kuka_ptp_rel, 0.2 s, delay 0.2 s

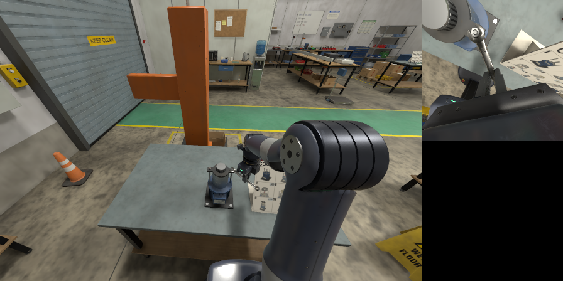R joints -4 25 95 0 59 139, 465 24 1018, 1 -1 -100, 71 -71 1, 13. Torso joints 541. Base. Camera 28 160 1580, 79 6 -61, 8 -100 0

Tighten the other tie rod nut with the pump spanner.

PTP_REL {A1 -0.86, A2 -0.44, A3 0.81, A4 -0.06, A5 -0.21, A6 5.32}
GRIP(0.3)
